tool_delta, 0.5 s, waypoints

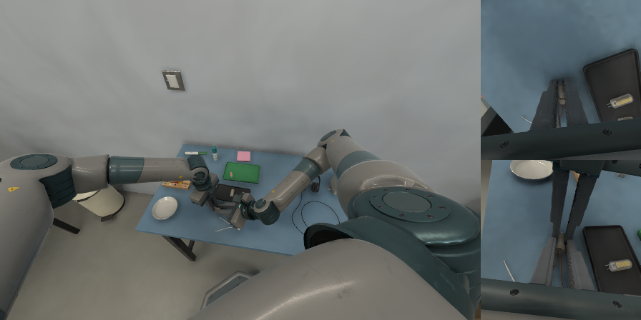R -93 675 316, -70 64 33, 42 0 91, 18. L -123 678 331, 10 99 -4, 42 0 91, 12. Camera 696, 0 74 67, 100 0 0

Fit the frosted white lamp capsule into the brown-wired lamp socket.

R508500492500500500518 L500500490500500500517
